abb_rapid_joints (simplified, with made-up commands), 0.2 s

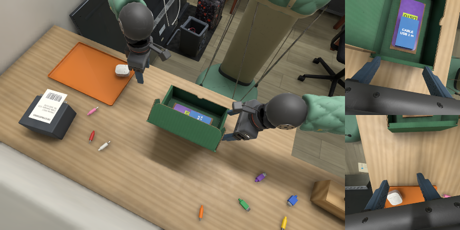R joints 73 57 -82 114 79 -87 -51, 695 -278 117, 0 0 -100, 95 31 0, 60. L joints 88 44 -107 113 87 -49 -15, 696 61 82, 5 -43 -90, -99 -13 0, 90. Torso joints 739. Base. Camera 1015 1 677, -38 -17 -91, -52 85 6
T_ROB_R: MoveAbsJ [72.9,57.0,-82.3,114.3,78.6,-87.4,-51.2], v10, fine, tool0;
T_ROB_R: g_MoveTo 59.9;
T_ROB_L: MoveAbsJ [87.5,43.7,-106.6,113.1,87.2,-48.9,-14.8], v10, fine, tool0;
T_ROB_L: g_MoveTo 89.8;
Set_torso [739.0];
Set_base [0.0,0.0,0.0];

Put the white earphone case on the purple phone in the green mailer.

T_ROB_R: MoveAbsJ [72.5,62.4,-82.3,115.3,79.1,-86.0,-62.5], v300, fine, tool0;
T_ROB_L: MoveAbsJ [87.3,43.4,-107.0,112.9,86.9,-49.1,-14.4], v20, fine, tool0;
